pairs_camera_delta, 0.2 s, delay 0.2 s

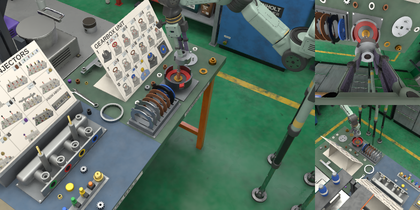R 104 -235 1406, 25 70 67, 40 -70 59, 32. Base. Camera 1143, -1 -64 -77

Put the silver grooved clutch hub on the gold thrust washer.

position x=-13 y=+9 z=+3 rotation rx=+0.2 ry=+4.7 rz=+6.1 grip=-32 | base forward=+0 left=+0 turn_left=+0.0
